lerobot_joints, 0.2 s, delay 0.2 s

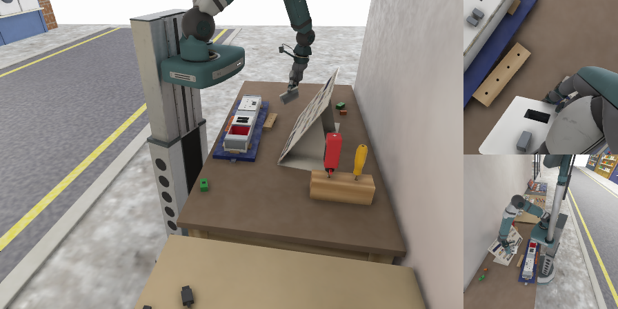R joints -56 45 110 32 -44, 286 317 171, 5 -67 -74, -18 73 -66, 57, tips 15 -1 125, 15 96 126, 6 45 63. Torso joints 865. Base. Camera 753 -895 688, -46 71 -54, 85 53 -3
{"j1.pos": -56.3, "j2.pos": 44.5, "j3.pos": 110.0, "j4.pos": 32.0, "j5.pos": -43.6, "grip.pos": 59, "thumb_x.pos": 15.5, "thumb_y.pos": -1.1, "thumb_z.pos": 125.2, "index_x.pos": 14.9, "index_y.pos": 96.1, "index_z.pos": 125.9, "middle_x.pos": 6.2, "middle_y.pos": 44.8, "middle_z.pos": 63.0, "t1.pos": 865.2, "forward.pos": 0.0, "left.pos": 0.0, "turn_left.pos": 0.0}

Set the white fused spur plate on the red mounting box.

{"j1.pos": -57.3, "j2.pos": 46.8, "j3.pos": 112.2, "j4.pos": 36.1, "j5.pos": -57.5, "grip.pos": 44, "thumb_x.pos": 15.9, "thumb_y.pos": 7.5, "thumb_z.pos": 126.1, "index_x.pos": 15.1, "index_y.pos": 87.6, "index_z.pos": 127.3, "middle_x.pos": 6.2, "middle_y.pos": 44.9, "middle_z.pos": 63.1, "t1.pos": 865.2, "forward.pos": 0.0, "left.pos": 0.0, "turn_left.pos": 0.0}
